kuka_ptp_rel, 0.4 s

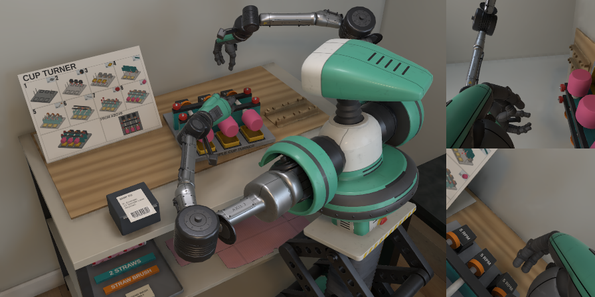R joints 139 26 -111 83 -89 72 -120, 624 -82 251, 2 -2 -100, 100 -7 2, 36, tips 15 21 124, 24 72 125, 7 73 125, -10 40 66, -21 39 59. L joints 69 93 -49 136 154 -25 -115, 449 129 236, 77 -45 -45, 32 88 -34, 73, tips 15 -3 124, 24 -90 126, 6 -90 125, -10 -40 66, -22 -39 59. Torso joints 185. Base. Camera -503 976 1064, 58 -54 -61, -68 -73 -1

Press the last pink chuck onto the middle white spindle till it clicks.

R: PTP_REL {A1 0.95, A2 -0.40, A3 0.23, A4 -1.01, A5 1.04, A6 0.76, A7 -0.94}
R: GRIP(36.5)
R: SET_little({little_x -0.1, little_y -0.1, little_z 1.2})
L: PTP_REL {A1 0.16, A2 0.18, A3 0.13, A4 0.09, A5 0.18, A6 -0.06, A7 0.05}
L: GRIP(72.8)
SET_torso({t1 -0.9})
